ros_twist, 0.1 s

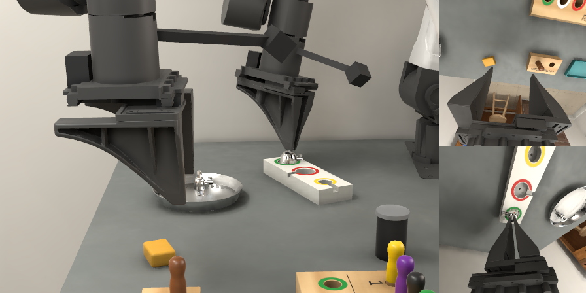R 274 -204 48, 19 10 -98, 48 86 18, 6. L 358 166 115, -1 -2 -100, -8 100 -2, 75. Camera 242 750 308, 13 -95 -27, -99 -14 -1

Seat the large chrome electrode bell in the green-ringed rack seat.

right_twist: {linear: {x: 0.019, y: 0.013, z: -0.013}, angular: {x: -0.17, y: 0.33, z: 0.02}}
right_gripper: {position: 0.000}
left_twist: {linear: {x: 0.000, y: 0.000, z: 0.000}, angular: {x: 0.00, y: 0.00, z: 0.00}}
left_gripper: {position: 0.075}
